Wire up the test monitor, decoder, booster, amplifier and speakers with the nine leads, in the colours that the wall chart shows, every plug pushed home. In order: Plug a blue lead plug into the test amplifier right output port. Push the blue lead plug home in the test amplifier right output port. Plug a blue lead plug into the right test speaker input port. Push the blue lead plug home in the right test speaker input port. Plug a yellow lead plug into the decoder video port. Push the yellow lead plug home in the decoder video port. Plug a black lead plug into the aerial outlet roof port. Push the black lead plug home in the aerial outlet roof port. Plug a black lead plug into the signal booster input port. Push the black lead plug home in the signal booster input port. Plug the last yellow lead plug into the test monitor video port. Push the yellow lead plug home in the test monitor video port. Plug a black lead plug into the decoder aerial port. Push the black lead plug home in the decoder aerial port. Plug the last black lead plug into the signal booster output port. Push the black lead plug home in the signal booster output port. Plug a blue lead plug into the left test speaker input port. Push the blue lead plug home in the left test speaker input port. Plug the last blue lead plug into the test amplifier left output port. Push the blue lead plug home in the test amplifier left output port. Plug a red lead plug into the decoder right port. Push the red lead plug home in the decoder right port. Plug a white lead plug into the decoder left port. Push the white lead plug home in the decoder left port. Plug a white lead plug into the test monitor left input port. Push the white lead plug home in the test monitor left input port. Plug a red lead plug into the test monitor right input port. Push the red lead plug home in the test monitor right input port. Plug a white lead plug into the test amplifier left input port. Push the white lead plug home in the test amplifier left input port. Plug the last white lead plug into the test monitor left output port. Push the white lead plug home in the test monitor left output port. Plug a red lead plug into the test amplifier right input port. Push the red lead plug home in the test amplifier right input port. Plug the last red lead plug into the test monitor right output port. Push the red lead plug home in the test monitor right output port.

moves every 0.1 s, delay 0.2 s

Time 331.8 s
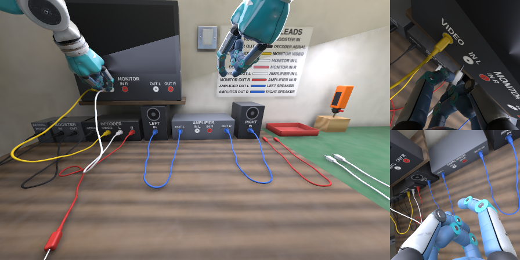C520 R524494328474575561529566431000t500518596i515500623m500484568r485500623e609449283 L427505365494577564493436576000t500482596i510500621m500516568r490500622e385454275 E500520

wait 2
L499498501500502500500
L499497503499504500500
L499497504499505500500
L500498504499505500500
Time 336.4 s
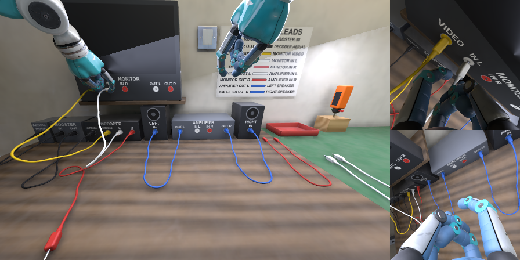C520 R524494328474575561529566431000t500518596i515500623m500484568r485500623e609449283 L426507366497577564497436577000t500483596i515500623m500516568r485500623e384456275 E500520

Li482500489r518500489
Li484500489r516500489
Li483500488r517500488
Li483500488r517500488
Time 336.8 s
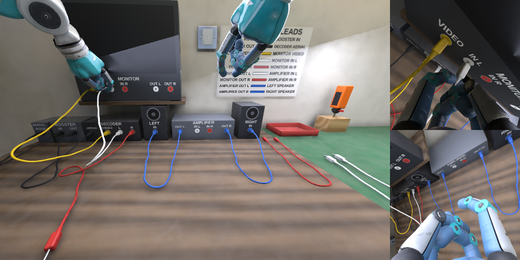C520 R524494328474575561529566431000t500518596i515500623m500484568r485500623e609449283 L426507366497577564497436577000t500482596i506500620m500516568r494500620e385456275 E500520

hold
hold
Li484500488
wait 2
L500498501
L500498503
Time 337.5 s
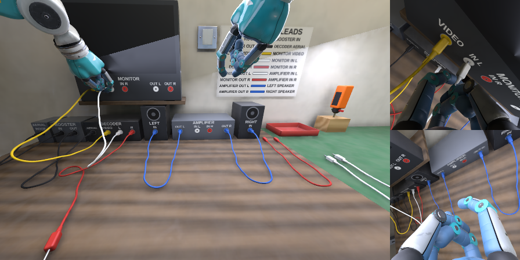C520 R524494328474575561529566431000t500518596i515500623m500484568r485500623e609449283 L426507366497577564497436577000t500482596i505500619m500516568r494500620e385456275 E500520

L500498505
L500496507
L500496509
L500496512
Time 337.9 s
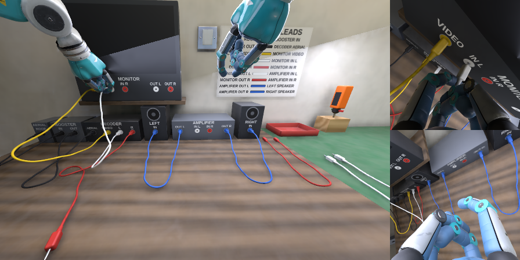C519 R524493328474575561529566431000t500518596i515500623m500484568r485500623e609449283 L426508368497577563497437577000t500482595i503500617m500516568r497500618e386457277 E500520

L499496515
L499496516
L499495515
L500494511
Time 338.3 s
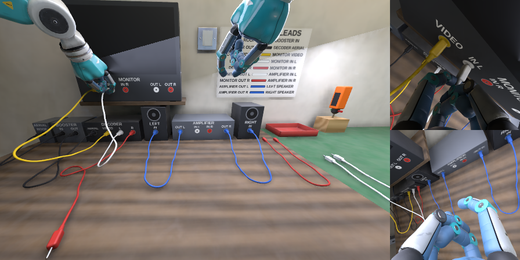C519 R524493328474575561529566431000t500518596i515500623m500484568r485500623e609449283 L426508369497578563497437578000t500482595i503500617m500516568r496500618e387457278 E500520

L500494505
L501494499
L501494498
hold
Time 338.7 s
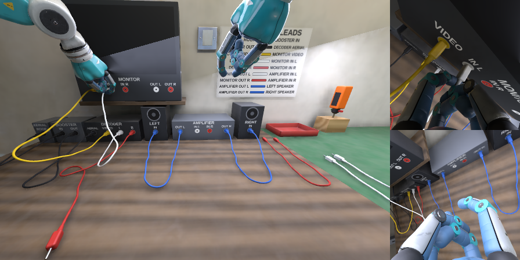C520 R524494328474575561529566431000t500518596i515500623m500484568r485500623e609449283 L426508368497577564497436577000t500482596i504500617m500516568r496500618e386457277 E500520

hold
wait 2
Li505500504r496500503
Li511500505r489500504
Lr490500504
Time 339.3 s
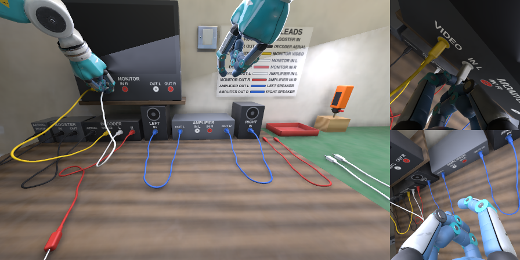C520 R524494328474575561529566431000t500518596i515500623m500484568r485500623e609449283 L426508368497577564497436577000t500483596i504500618m500516568r496500619e386457277 E500520

Li516500505r484500505
Li518500505r494500502
Li510500503r499500500
Li498500500r503500499
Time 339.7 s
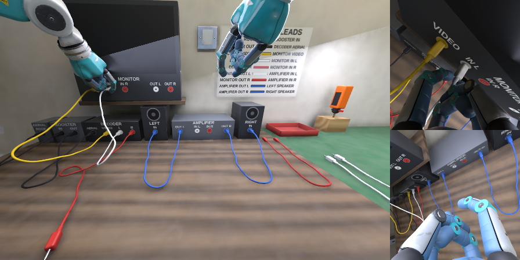C520 R524494328474575561529566431000t500518596i515500623m500484568r485500623e609449283 L427507368497577564497436577000t500482596i517500624m500516568r483500624e386457277 E500520

Li492500498
Li492500498
hold
hold
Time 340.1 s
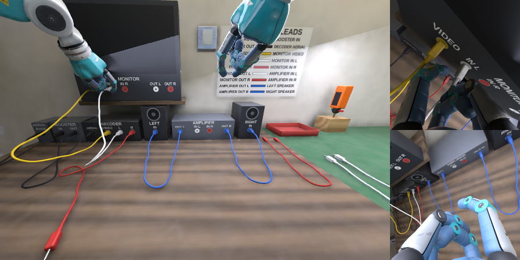C520 R524494328474575561529566431000t500518596i515500623m500484568r485500623e609449283 L427507368497577564497436577000t500482596i519500624m500516568r484500623e386457277 E500520

hold
hold
hold
hold
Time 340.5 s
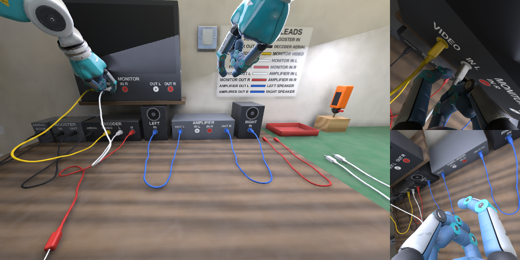C520 R524494328474575561529566431000t500518596i515500623m500484568r485500623e609449283 L427507368497577564497436577000t500483596i516500624m500516568r485500623e386457277 E500520

hold
hold
hold
hold
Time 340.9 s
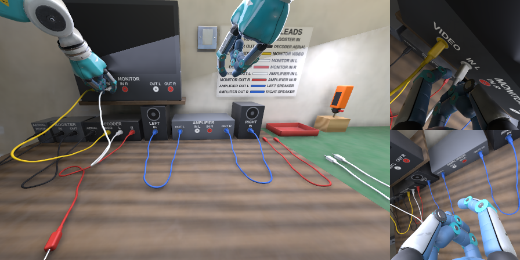C520 R524494328474575561529566431000t500518596i515500623m500484568r485500623e609449283 L427507368497577564497436577000t500482596i516500623m500516568r485500623e386457277 E500520

hold
L501491482e492490489
L502485465501502500500
L503485458500511500500
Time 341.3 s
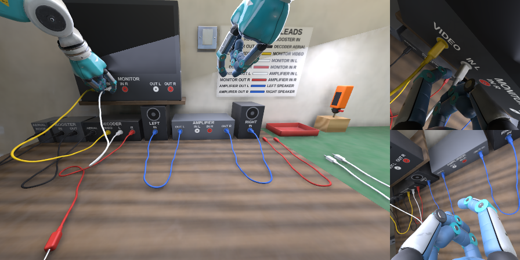C520 R524494328474575561529566431000t500518596i515500623m500484568r485500623e609449282 L427506366497577564497436577000t500483596i516500623m500516568r485500623e385455275 E500520

L503491461499522500500
L503496464499529500500
L504500464499531500500
L505502464499532500500
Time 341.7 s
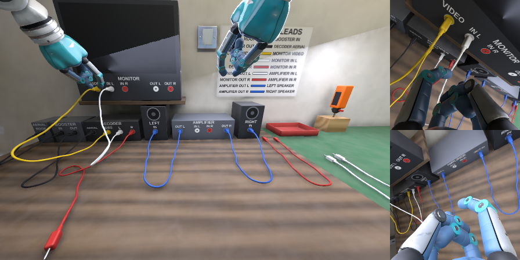C520 R524493328474575561529566431000t500518596i515500623m500484568r485500623e609449283 L428502349514577562518436575000t500482596i516500623m500516568r485500623e374452262 E500520

L506502465499532500500
L506503466500532500500
L506504466500532500500
L506505465499532500500
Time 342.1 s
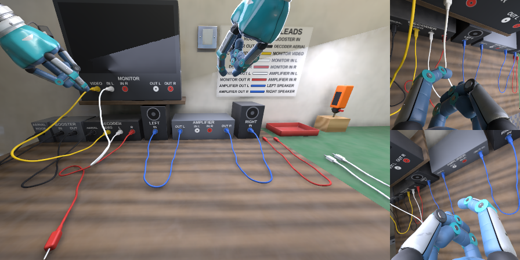C520 R524493328474575561529566431000t500518596i515500623m500484568r485500623e609449283 L432503334541577549550437559000t500482596i516500623m500517568r485500623e367454251 E500520

L506505466499532501500
L506509467500532501500e497503495
L507513469500532500500
L508517471500532500500
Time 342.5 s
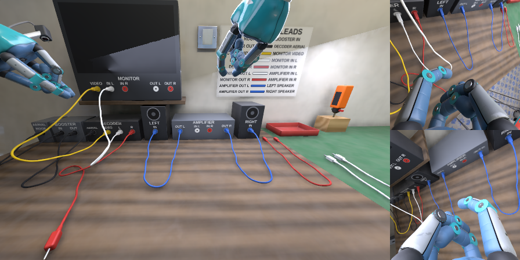C520 R524493328474575561529566431000t500518596i515500623m500484568r485500623e609449283 L435507319557578525572437531000t500483596i516500623m500516568r485500623e364456246 E500520

L508521473499532501500
L508523475500532501500
L508523476500532501500
L509523476500532500500
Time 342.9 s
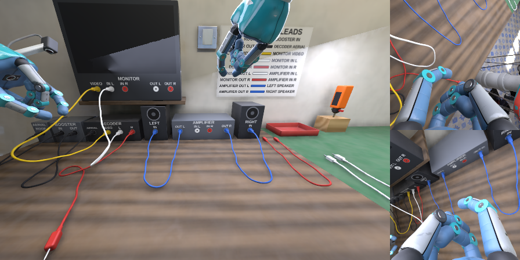C520 R524493328474575561529566431000t500518596i515500623m500484568r485500623e609449283 L438516307562579496578438495000t500482596i516500623m500516568r485500623e365461250 E500520

L509524476500532500500e509512521
L509525477500531501500
L509525478501531501500
L508527481501531501500
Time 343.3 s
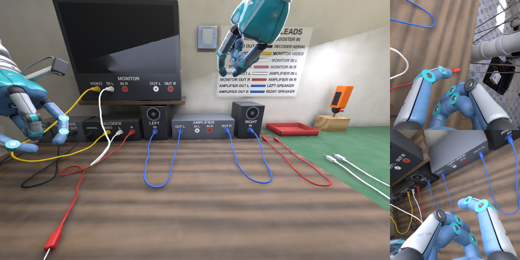C520 R524493328474575561529566431000t500518596i515500623m500484568r485500623e609449283 L442527296553579468568438460000t500483596i516500623m500516568r485500623e369466259 E500520

L506530486500531501500
L505532493500530500500
L504532500500527500500
L502528502501516500500
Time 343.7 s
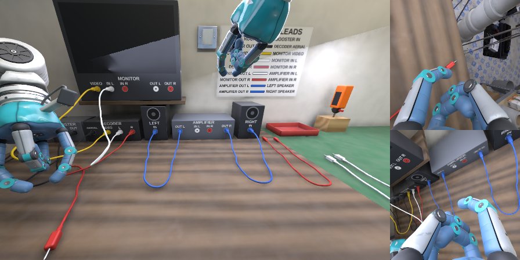C520 R524493328474575561529566431000t500518596i515500623m500484568r485500623e609449283 L444540290533579449543439433000t500482596i516500623m500516568r485500623e376475270 E500520

L501522502501506501500
L500511501
L501503500
hold
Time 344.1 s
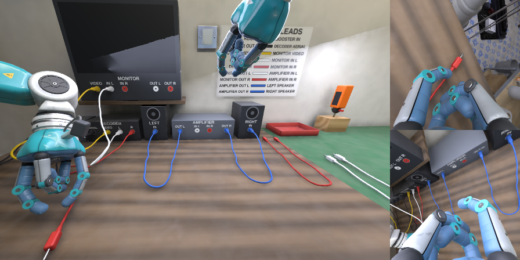C520 R524493328474575561529566431000t500518596i515500623m500484568r485500623e609449283 L444550291524580444532439427000t500482596i516500623m500517568r485500623e381482275 E500520

hold
L505504488e499499499
L510509479
L509511481
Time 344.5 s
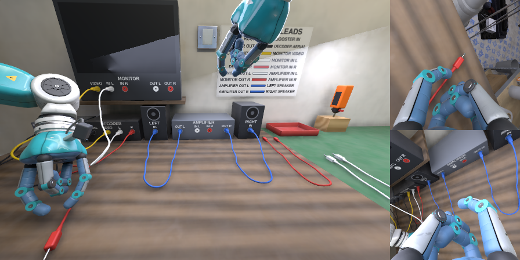C520 R524493328474575561529566431000t500518596i515500623m500484568r485500623e609449283 L445551289524580445533440427000t500483596i516500623m500516568r485500623e381482275 E500520

L506510488500499499500
L503509495
L501507498500500500500
L500504499
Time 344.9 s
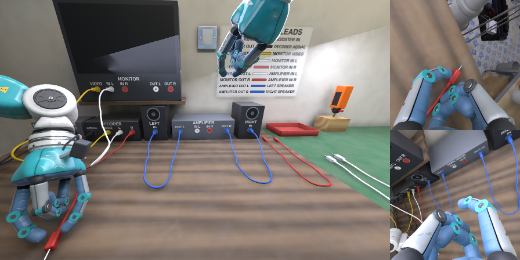C520 R524494328474575561529566431000t500518596i515500623m500484568r485500623e609449283 L448556284525580445533439428000t500482596i516500623m500516568r485500623e381484275 E500520

hold
hold
hold
Li494500499r515500494
Li482500490r516500492
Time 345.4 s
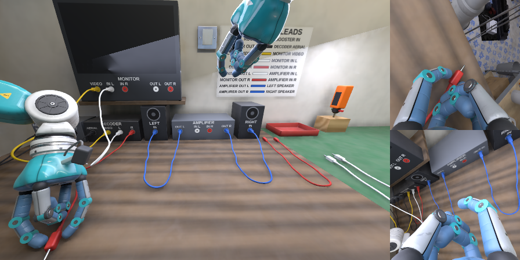C520 R524494328474575561529566431000t500518596i515500623m500484568r485500623e609449283 L448557284525580445533439428000t500483596i515500623m500516568r485500623e381485275 E500520

Lr516500492
Li482500489r516500489
Li482500489r517500488
hold
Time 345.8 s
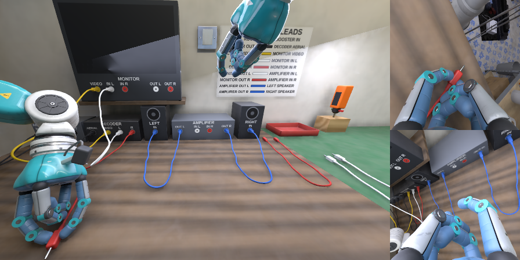C520 R524494328474575561529566431000t500518596i515500623m500484568r485500623e609449283 L448557284525580445533439428000t500482596i512500622m500516568r491500621e381485275 E500520

hold
Lr516500489
hold
hold
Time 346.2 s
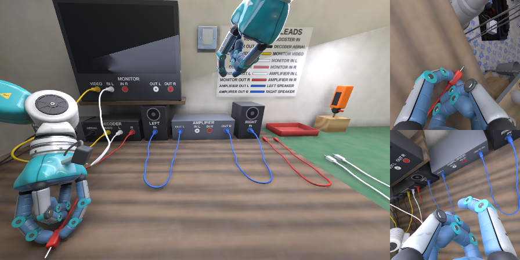C520 R524494328474575561529566431000t500518596i515500623m500484568r485500623e609449283 L448557284525580445533439428000t500483596i512500622m500516568r492500620e381485275 E500520

L506486500
L512472501500499500500
L516463503500492500500
L516460504500484500500
L513462509500476500500e490479491
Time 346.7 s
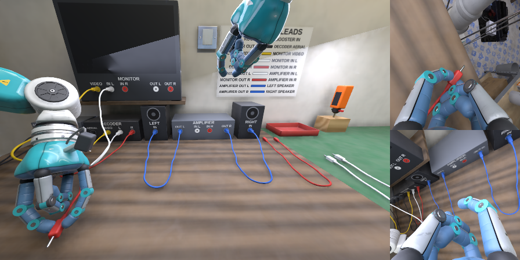C520 R524494328474575561529566431000t500518596i515500623m500484568r485500623e609449283 L452548285527580446536440429000t500482596i512500622m500516568r492500620e381481275 E500520

L512465514500471499500e488478488
L510468519500468499500
L509471523500467500500
L508472525499467500500
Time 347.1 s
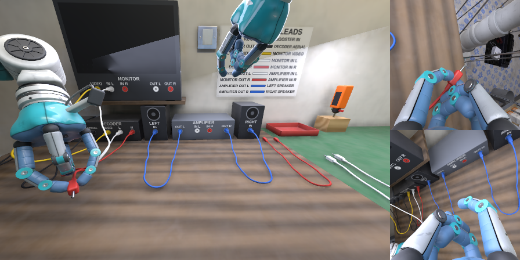C520 R524494328474575561529566431000t500518596i515500623m500484568r485500623e609449283 L458533291547580462561439449000t500482596i512500622m500517568r492500620e377472271 E500520

L508472525500467499500
L508472525500467499500
L508472525500468499500e498480493
L508473526500468500500e502476496
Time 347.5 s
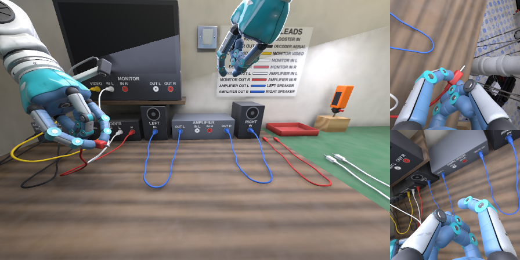C520 R524493328474575561529566431000t500518596i515500623m500484568r485500623e609449283 L462521303560579488578439484000t500483596i512500622m500516568r492500620e374465266 E500520

L508473526500467500500
L506474526500467500500
L503476527500467500500
L496481530500467500500
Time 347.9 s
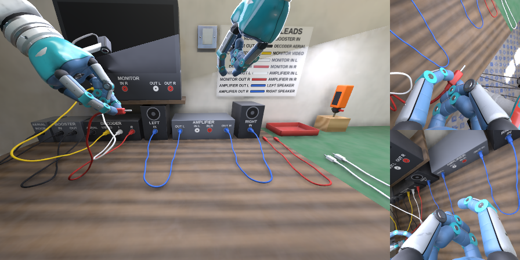C520 R524493328474575561529566431000t500518596i515500623m500484568r485500623e609449283 L465510315559579517576439522000t500482596i512500622m500516568r492500620e376455265 E500520

L490487532501467499500
L484493532501467499500
L480497530500467500500
L479498530500466500500
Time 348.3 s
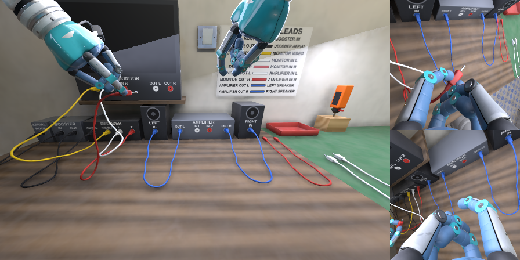C520 R524493328474575561529566431000t500518596i515500623m500484568r485500623e609449283 L461505329545579543557438554000t500483596i512500622m500516568r492500620e379449267 E500520

L479498530500466500500e512495511
L479499530500467500500e515496514
L479499531501467500500e517498516
L479500531501467500500e520500518
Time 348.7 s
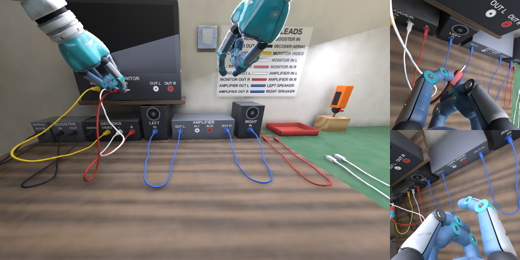C520 R524493328474575561529566431000t500518596i515500623m500484568r485500623e609449283 L451505343519579558524439575000t500482596i512500622m500516568r492500620e384447271 E500520

L480499531501470500500
L482499531500482500500
L484499530500493500500
L490499525
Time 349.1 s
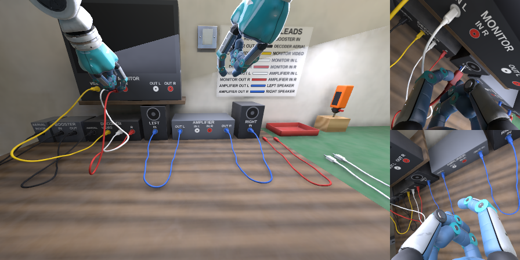C520 R524493328474575561529566431000t500518596i515500623m500484568r485500623e609449283 L442505357495579562493438578000t500482596i512500622m500517568r492500620e391448278 E500520

L496498518
L500498509
hold
hold
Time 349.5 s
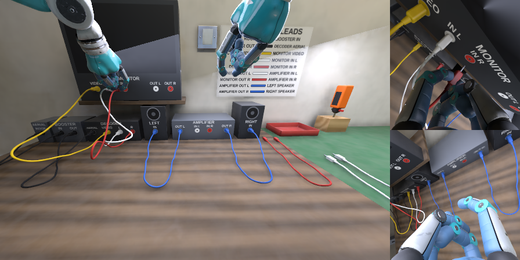C520 R524493328474575561529566431000t500518596i515500623m500484568r485500623e609449283 L439505366494579562492438578000t500483596i512500622m500516568r492500620e394450281 E500520

hold
hold
hold
hold
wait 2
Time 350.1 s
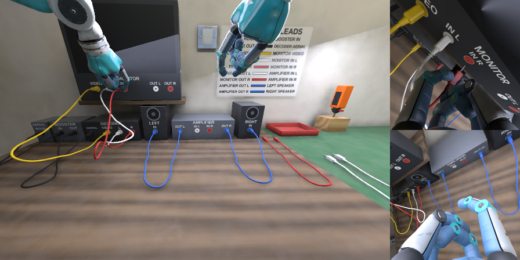C520 R524493328474575561529566431000t500518596i515500623m500484568r485500623e609449283 L439505366494578562492438578000t500483596i512500622m500516568r492500620e394450281 E500520

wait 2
L500498501
L500498503
L500499504
L499499504
